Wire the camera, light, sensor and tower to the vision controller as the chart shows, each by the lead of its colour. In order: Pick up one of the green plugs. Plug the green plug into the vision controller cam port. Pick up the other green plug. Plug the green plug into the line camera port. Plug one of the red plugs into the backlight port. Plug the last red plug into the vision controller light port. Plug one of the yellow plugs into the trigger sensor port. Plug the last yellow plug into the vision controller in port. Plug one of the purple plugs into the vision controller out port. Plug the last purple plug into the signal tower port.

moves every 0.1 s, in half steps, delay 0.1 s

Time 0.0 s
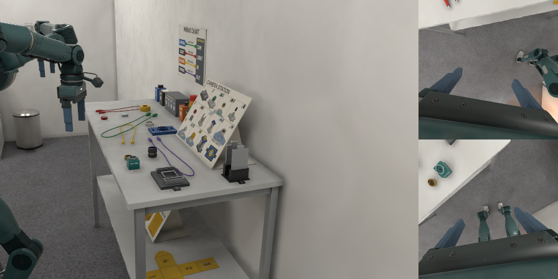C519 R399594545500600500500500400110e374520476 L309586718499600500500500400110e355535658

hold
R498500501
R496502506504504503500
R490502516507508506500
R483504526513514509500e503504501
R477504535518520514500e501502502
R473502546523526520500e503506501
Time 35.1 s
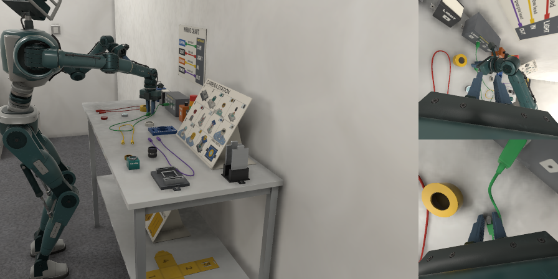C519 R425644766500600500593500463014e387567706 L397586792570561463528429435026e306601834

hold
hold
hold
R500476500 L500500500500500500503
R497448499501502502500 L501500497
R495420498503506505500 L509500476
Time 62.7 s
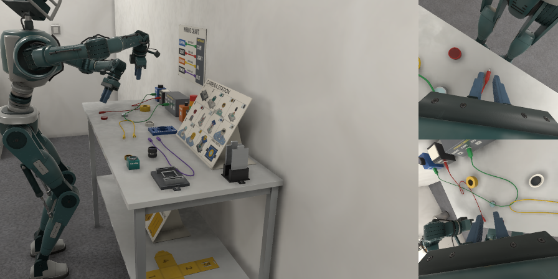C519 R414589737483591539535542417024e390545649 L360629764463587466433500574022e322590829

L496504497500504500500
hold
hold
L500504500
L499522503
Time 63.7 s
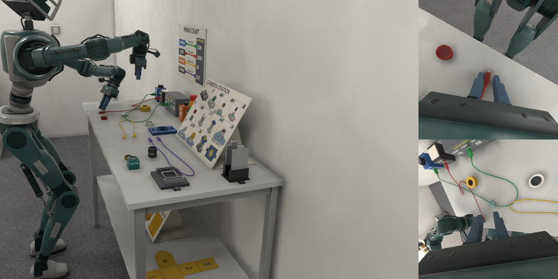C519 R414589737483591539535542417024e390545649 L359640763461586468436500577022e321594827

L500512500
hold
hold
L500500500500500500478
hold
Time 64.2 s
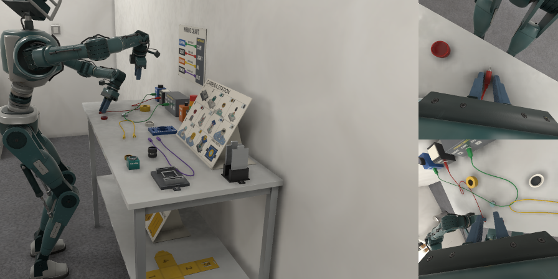C519 R414589737483591539535542417024e390545649 L359643763462587468436500577022e321595827

hold
hold
hold
hold
L502472499500498500500
L507444501500492500500
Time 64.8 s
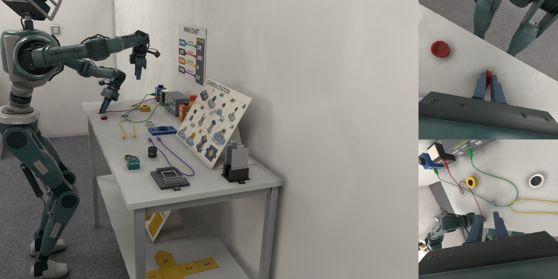C519 R414589737483591539535542417024e390545649 L359643763462586468436500577012e321595827

L520424506502476499500
L533418509501462502500
L545418512498450501500
L550426512498444501500
L552444513500442500500
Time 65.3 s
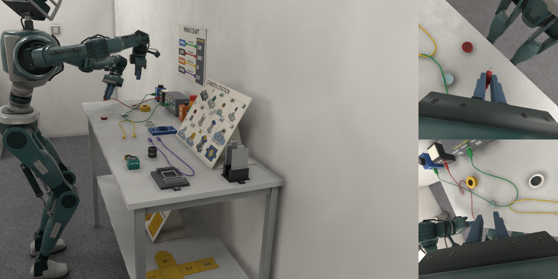C519 R414589737483591539535542417024e390545649 L367622765474587458415500553012e321588831

L553462515500442500500
L554472517500440500500
L554478517498440501500e491486513
L554482517497442499500
L555488518500442500500
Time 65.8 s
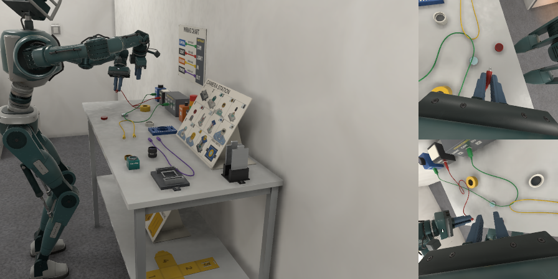C519 R414589737483591539535542417024e390545649 L381613769499586450400500501012e320584834

L553490519500440500500
L553492519500440500500
L554494521499442498500
L554498521499442498500
L552500522500440500500
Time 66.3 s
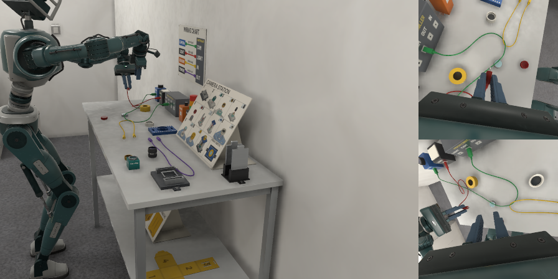C519 R414589737483591539535542417024e390545649 L395611775525586456414500450012e319583835

L552500522500440500500
L552500522500442500500
L550502523500442500500
L551502525500440500500e523492483
L549502524500440500500e526486481
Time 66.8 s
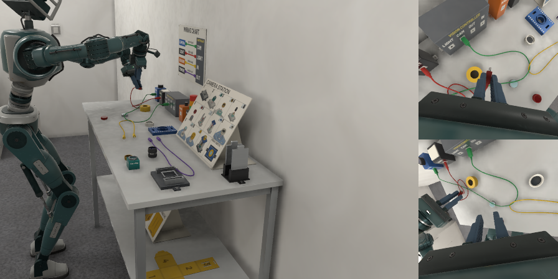C519 R414589737483591539535542417024e390545649 L409611781544587476452500412012e323582833

L549502524500440500500e528490476
L547504524500442500500
L544504523499444498500
L540506523499448498500
L535508519500454500500
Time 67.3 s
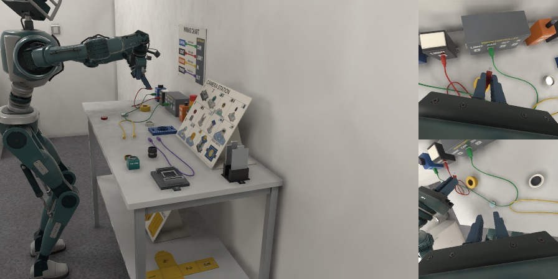C519 R414589737483591539535542417024e390545649 L422612788550586502504500400012e330580825

L530508517500460500500
L524506513500468500500
L519506511500474500500
L515504508500480500500
L511504506500486500500
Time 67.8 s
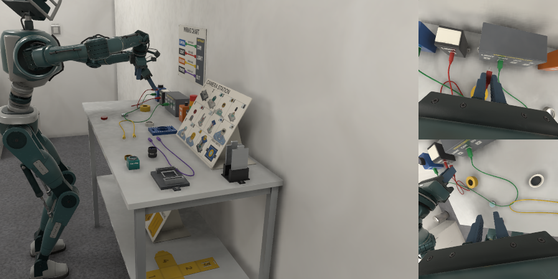C519 R414589737483591539535542417024e390545649 L428614792547586517535500406012e337579817

hold
L501500502502498499500
hold
L500500500500500500500
L500504500
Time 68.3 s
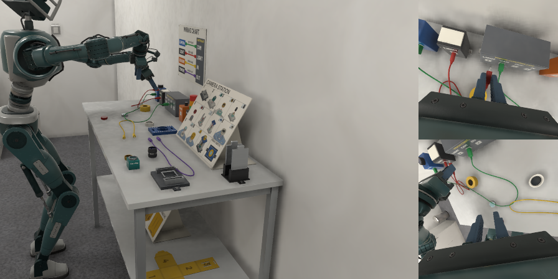C519 R414589737483591539535542417024e390545649 L430614792547586520539500408012e338578815

L506526504
L512550507
L516566510500498500500
L516566510
L516558510
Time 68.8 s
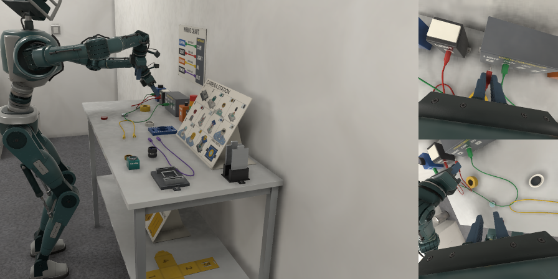C519 R414589737483591539535542417024e390545649 L432625794546586520540500408012e338582813

L517544508501500497500
L517526508
L517512508
hold
L504500500
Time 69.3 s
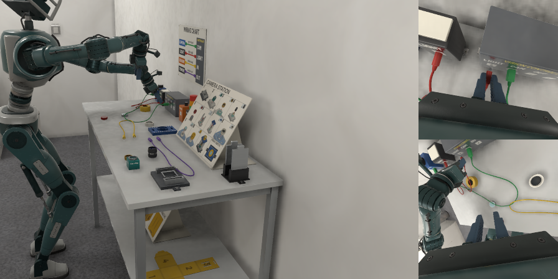C519 R414589737483591539535542417024e390545649 L436634796547586521540500408012e339585808

hold
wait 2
L502498504
L504498505
L508500503
L507500501
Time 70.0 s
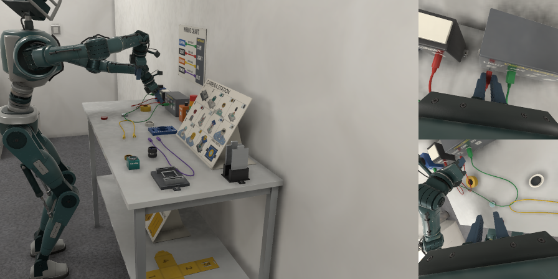C519 R414589737483591539535542417024e390545649 L437633797547586521540500408012e340585808

L507500506
L510500507
L511500506
L512500507
L512500507
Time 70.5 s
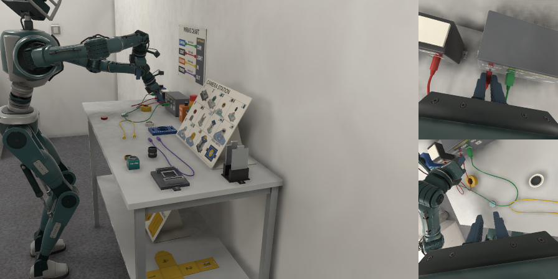C519 R413589737483591539536542417024e390545649 L438633797546586520540500408012e341584806

L515500508
L518500509
L518500509
hold
hold
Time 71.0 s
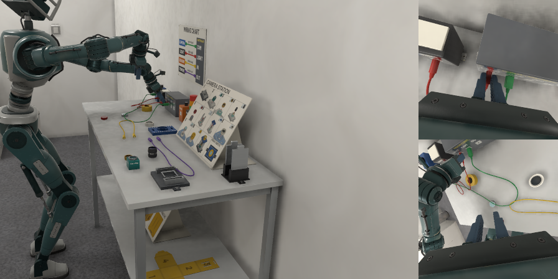C519 R413589737483591539536542417024e390545649 L440633797545587520540500408012e342583804

L507500506
L503500505e497496512
L499500503
L498500501
L496500502
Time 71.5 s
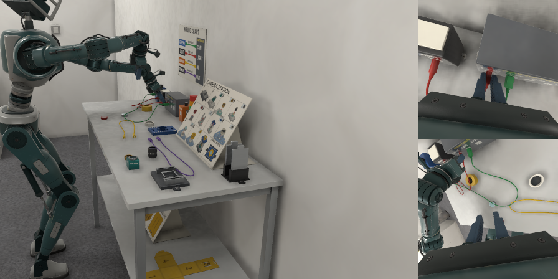C519 R414589737483591539535542417024e390545649 L440633797546586520540500408012e342582805

hold
hold
L500500500500500500500
hold
hold
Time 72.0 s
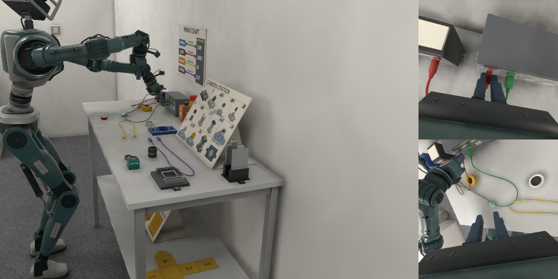C519 R414589737483591539535542417024e390545649 L440633797547586520540500408012e341583806

hold
L498500501500500500514
hold
hold
hold
R499502498 L499496498
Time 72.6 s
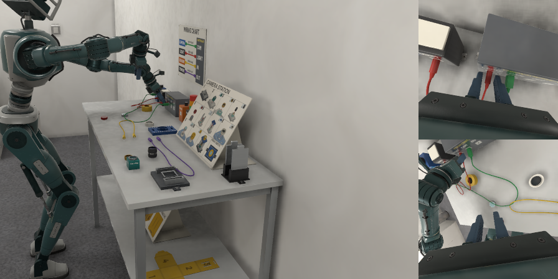C519 R414589737483591539535542417024e390545649 L439633797547586520540500408026e341583806

R503510488498510496500 L492478497501498502500
R507520472497524493500 L482454495
R508528456494536487500 L465432496499502503500
R510536447493546486500 L448424502497504504500
R513542439491552485500 L424434511496506506500
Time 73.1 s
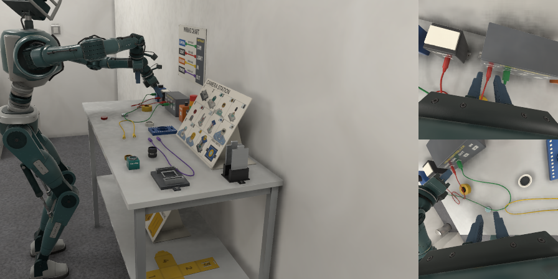C519 R415594730497593538521537410024e388545642 L434623797546586520539500408026e340581811

R514544431488554484500 L400452518497510508500e448496582
R514546427486556484500 L385468523496512511500e434498586
R513544428484558485500 L380480523495512513500e430500577
R512542426483558488500 L387482522495510513500
R511540424482558491500 L395478521497510512500
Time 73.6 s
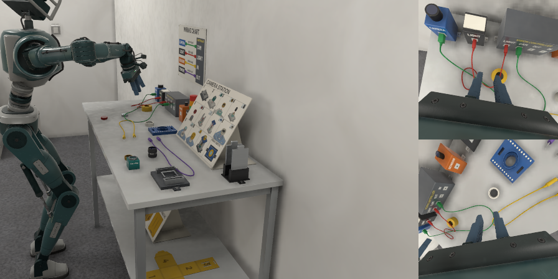C519 R418606712526594520478526406024e382546630 L407612801541590513531500405026e325580832

R510530422481558491500 L409474518498508510500
R508518423479558492500e500496500 L421476515498508510500
R506514424480558494500e502494504 L435482513497506508500
R505516425479558497500e504492509 L445486510499506507500
R504524428480556500500 L460488508498504505500
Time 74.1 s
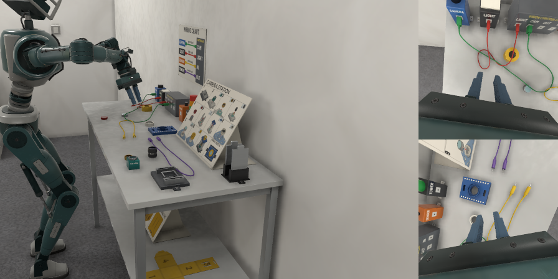C519 R420612691535593486434514427024e381547628 L385606806535593509524500403026e310578843

R502530433481552502500 L472490506500502504500
R501544440484546503500 L486496502499502503500
R500554447484540503500
R499554456486532504500
R500548467490526502500
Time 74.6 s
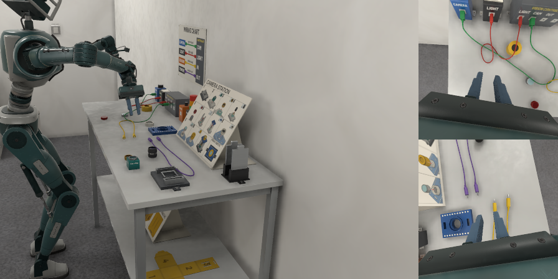C519 R421623675521588458408503460024e383549631 L380604807533594508522500403026e306577845

R500538476494518501500
R499528483496512502500
R498516492498506501500
hold
hold
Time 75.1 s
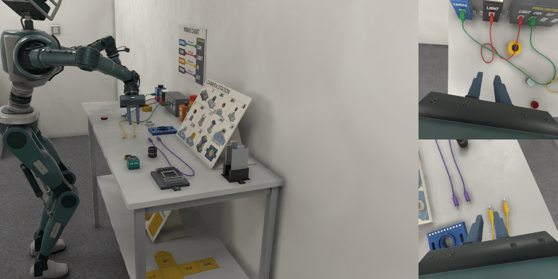C519 R420630670514586452404500472024e384553633 L380604806533594508522500403026e306577845

R500498500500500500500
R500502500
R500520496500502500500
R498542492e505508506
R497550493500502500500
R498546496 L500500500
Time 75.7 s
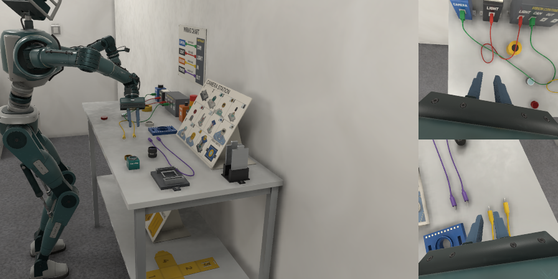C519 R420634669514586452404500473024e385554634 L380604806533594508522500403026e306577845

R500536500
R500522500
R500510500e498514496
R498504501e497512495
Re498504496
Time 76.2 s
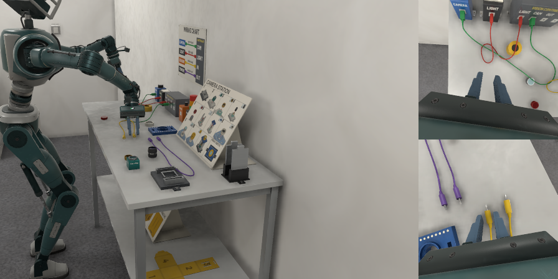C519 R420643668514586451404500473024e386558636 L380604807533594508522500403026e306577845

R500500500500500500476
hold
hold
hold
hold
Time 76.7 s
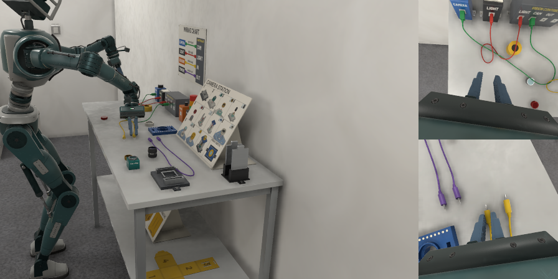C519 R420643669514586451404500473012e386559635 L380604806533594508522500403026e306577845

hold
R504472503500498500500
R505442506500494500500
R511418519500484500500
R520410533500474500500e498462501
R531408552500460500500e504458514
